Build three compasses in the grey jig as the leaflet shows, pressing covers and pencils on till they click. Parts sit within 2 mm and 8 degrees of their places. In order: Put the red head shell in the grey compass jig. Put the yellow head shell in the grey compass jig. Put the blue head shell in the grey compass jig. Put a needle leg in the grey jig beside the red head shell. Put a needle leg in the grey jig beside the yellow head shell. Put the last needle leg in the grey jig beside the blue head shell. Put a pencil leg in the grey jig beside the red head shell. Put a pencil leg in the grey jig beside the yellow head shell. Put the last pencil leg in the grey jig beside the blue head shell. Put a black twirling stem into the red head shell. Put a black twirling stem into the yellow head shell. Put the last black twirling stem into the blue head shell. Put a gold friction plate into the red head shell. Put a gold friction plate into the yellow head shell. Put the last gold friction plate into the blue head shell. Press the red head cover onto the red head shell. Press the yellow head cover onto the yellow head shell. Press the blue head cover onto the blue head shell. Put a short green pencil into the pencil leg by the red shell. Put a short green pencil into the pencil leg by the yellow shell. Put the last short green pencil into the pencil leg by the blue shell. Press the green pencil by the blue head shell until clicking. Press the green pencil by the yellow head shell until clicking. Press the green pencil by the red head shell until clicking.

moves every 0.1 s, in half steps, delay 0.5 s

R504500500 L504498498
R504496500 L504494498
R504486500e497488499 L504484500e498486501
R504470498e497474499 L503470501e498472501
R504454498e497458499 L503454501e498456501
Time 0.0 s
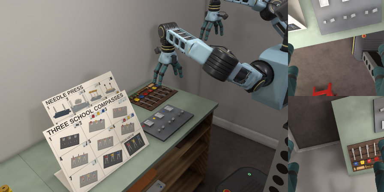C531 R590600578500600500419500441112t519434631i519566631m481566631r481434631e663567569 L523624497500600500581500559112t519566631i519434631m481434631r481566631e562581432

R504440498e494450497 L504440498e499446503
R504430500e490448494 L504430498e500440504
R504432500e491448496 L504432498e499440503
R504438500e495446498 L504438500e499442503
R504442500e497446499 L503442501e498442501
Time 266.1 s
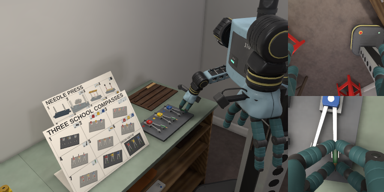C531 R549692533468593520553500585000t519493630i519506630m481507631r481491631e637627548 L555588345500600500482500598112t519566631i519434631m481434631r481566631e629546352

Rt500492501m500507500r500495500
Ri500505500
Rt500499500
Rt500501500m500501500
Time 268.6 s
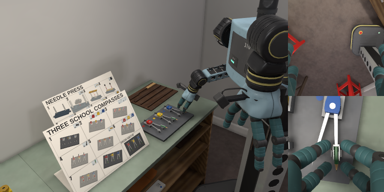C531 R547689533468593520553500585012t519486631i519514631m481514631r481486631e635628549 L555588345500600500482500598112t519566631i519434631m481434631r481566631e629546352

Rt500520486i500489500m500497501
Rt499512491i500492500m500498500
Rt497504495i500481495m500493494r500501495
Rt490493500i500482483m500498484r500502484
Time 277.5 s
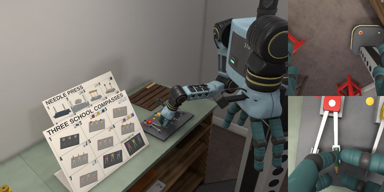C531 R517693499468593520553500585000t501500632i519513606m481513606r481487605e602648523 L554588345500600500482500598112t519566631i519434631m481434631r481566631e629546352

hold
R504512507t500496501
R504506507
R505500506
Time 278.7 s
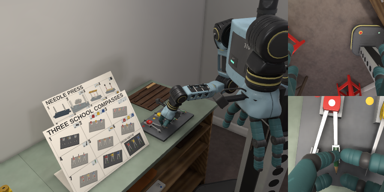C531 R517692499469593520553500585000t501499633i519513606m481513606r481487605e602648524 L554588345500600500482500598112t519566631i519434631m481434631r481566631e629546352

R500492510
R500480518501502502500t500501500
R496462537501504504500
R493448555502508506500e499500521
R490434573504510507500e497500528
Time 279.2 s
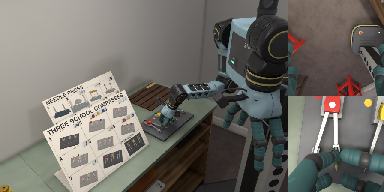C531 R517691499469593520553500585000t501500633i519513606m481513606r481487605e601648523 L554588345500600500482500598112t519566631i519434631m481434631r481566631e629546352

R487426585506510508500e494500531
R486420594508512509500e491500530
R486418597508512509500e488500530
R486420594508512509500e484500528
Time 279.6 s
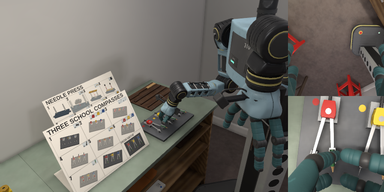C531 R517687502468592521554500584000t501500633i519513606m481513606r481487605e602648524 L554588345500600500482500598112t519566631i519434631m481434631r481566631e629546352

R487426588506510508500e480500526
R489436579507510505500e479498522
R492446566507508505500e481498518
R496460549505506503500e484498513
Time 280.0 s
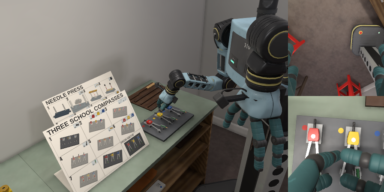C531 R514675515465590525559500581000t501501633i519513606m481513606r481487605e601648529 L554588345500600500482500598112t519566631i519434631m481434631r481566631e629546352

R497472534
R498484520501504502500
R499492511501502502500
hold
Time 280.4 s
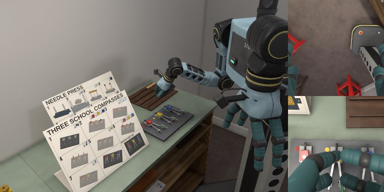C531 R512664529463588530564500577000t501501633i519513606m481513606r481487605e599648533 L554588345500600500482500598112t519566631i519434631m481434631r481566631e629546352

hold
hold
Rt500499500r500500501
Rt503490503i500505508m500505508r500495508
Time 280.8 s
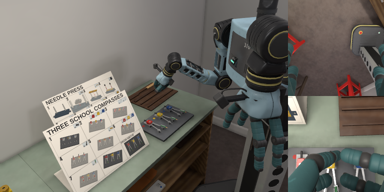C531 R511659534462587532565500576000t501501633i519513606m481513606r481487605e597647535 L555588345500600500482500598112t519566631i519434631m481434631r481566631e629546352

Rt506471506i500521522m500521522r500479522
Rt513450503i500541525m500541525r500459525
Rt513447496i500547517m500547517r500453517
Rt511462494i500535507
Rt506481494m500519500
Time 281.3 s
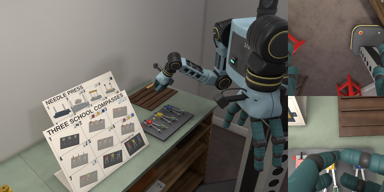C531 R511659534462587533565500576000t501500633i519513606m481513606r481487606e597647535 L555588345500600500482500598112t519566631i519434631m481434631r481566631e629546352

Rt503491496i500508499m500508499r500492499
Rt501496498m500503500
hold
hold
